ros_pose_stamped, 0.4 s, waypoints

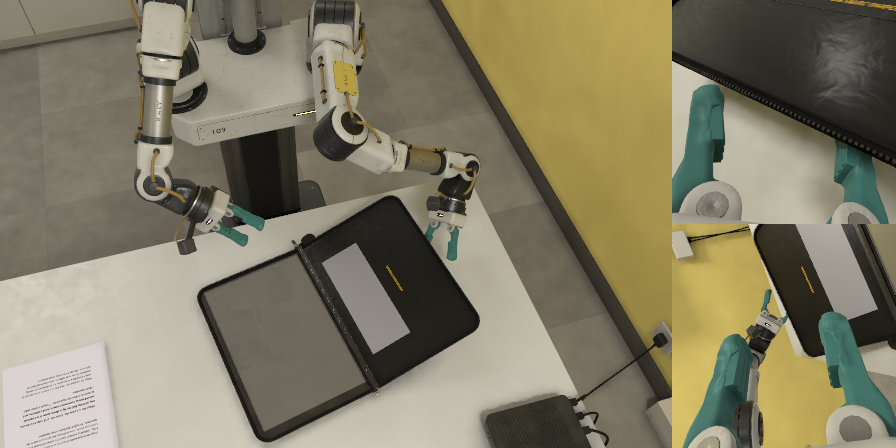R 473 -105 1056, 37 73 -57, -10 -58 -81, 44. L 487 298 827, 67 -47 -57, -74 -41 -53, 72. Camera 1139 -139 2056, -53 16 -83, 28 96 1
right_pose: {position: {x: 0.4735, y: -0.1049, z: 1.0556}, orientation: {x: -0.878, y: 0.129, z: -0.148, w: 0.437}}
right_gripper: {position: 0.0444}
left_pose: {position: {x: 0.4873, y: 0.2977, z: 0.8268}, orientation: {x: -0.702, y: 0.542, z: -0.461, w: 0.020}}
left_gripper: {position: 0.0719}

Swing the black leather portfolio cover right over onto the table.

right_pose: {position: {x: 0.4734, y: -0.1053, z: 1.0557}, orientation: {x: -0.878, y: 0.129, z: -0.148, w: 0.437}}
left_pose: {position: {x: 0.4872, y: 0.2995, z: 0.7913}, orientation: {x: -0.682, y: 0.568, z: -0.459, w: 0.043}}
left_gripper: {position: 0.0720}
